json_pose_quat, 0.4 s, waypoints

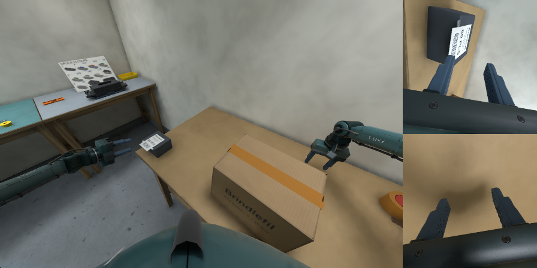R 456 -568 83, 0 -1 -100, 58 81 0, 62. L 589 314 133, 68 -66 -31, 22 -22 95, 44. Base. Head -4 41. Camera 113 -6 600, 75 -5 -66, -7 -100 0
{"right": {"position": [0.456, -0.568, 0.083], "rotation": [0.003, 0.307, 0.952, -0.002], "gripper": 0.062}, "left": {"position": [0.589, 0.314, 0.133], "rotation": [0.541, 0.746, 0.313, 0.232], "gripper": 0.044}, "base": [0.000, 0.000, 0.000], "head": [-0.070, 0.717]}

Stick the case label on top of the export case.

{"left": {"position": [0.597, 0.303, 0.103], "rotation": [0.593, 0.707, 0.294, 0.250]}}
